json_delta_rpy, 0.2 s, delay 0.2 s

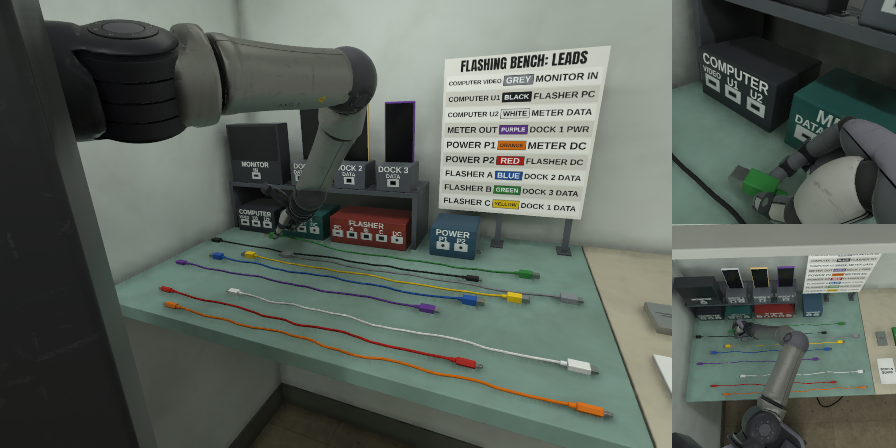R 484 -413 39, 39 49 -78, 79 -62 0, 3, tips 13 29 104, 13 52 105, 6 38 52, -8 36 47. Base. Camera -380 -160 362, 85 -41 -33, -45 -89 -5

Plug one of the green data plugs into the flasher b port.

{"arm": {"position": {"x": -2.7, "y": -1.3, "z": 4.0}, "rotation": {"roll": -0.1, "pitch": 0.3, "yaw": -7.4}, "grip": 0.00}}
